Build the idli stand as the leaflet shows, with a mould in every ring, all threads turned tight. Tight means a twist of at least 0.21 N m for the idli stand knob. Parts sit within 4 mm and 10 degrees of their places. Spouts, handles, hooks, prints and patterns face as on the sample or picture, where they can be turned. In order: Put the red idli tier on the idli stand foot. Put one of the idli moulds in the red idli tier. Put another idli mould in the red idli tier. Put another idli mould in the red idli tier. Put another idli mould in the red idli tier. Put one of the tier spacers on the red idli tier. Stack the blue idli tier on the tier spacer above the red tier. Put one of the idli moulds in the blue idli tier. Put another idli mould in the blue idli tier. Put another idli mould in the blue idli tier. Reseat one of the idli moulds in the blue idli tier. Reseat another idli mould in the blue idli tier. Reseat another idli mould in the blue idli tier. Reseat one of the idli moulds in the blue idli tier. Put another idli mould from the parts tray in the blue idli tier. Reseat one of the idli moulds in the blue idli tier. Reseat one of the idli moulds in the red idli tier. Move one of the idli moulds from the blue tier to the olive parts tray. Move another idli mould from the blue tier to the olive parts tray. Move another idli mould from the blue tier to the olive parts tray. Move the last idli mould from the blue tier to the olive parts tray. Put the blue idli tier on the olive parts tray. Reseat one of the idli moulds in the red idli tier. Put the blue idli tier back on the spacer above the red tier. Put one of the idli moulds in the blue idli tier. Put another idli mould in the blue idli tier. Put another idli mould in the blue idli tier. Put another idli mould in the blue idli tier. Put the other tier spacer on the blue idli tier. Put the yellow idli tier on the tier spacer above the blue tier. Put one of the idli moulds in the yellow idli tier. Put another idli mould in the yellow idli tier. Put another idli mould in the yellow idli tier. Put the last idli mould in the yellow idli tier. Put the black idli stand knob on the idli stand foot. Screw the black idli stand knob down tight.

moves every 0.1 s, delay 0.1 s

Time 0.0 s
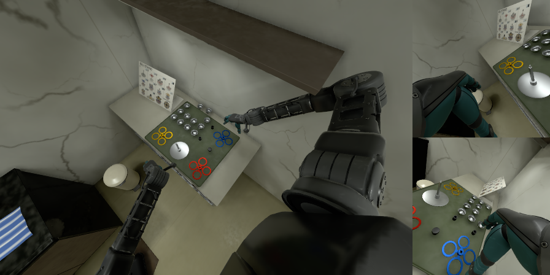C563 R542694364500600500423500564096t515488623i521606624m504606625r487607622e613578323 L432693296500600500577500436096t515512623i521394624m504394625r487393622e432628191

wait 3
R499501500501501500500
R498501501503502500500e507513492
R497502500504502500500e511518487
R499502500503502499500e512520485
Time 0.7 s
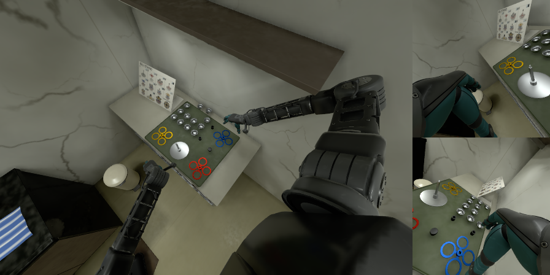C563 R542695365500600502424499566096t515488623i521606624m504606625r487607622e615580322 L432693296500600500577500436096t515512623i521394624m504394625r487393622e432628191

R499502500503503499500e512522483
R500503498503503498500e513528478
R500504496503503497500e513531474
R501505493501503496500e512534471
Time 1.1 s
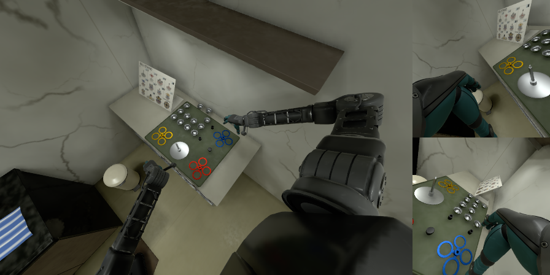C563 R541696364503600506427498568096t515488623i521606624m504606625r487607622e619588315 L432693296500600500577500436096t515512623i521394624m504394625r487393622e432628191

R503505491499502496500e510535468
R503505487497501496500e508537464
R503506483496499496500e504537462
R502506479494497496500e501537460
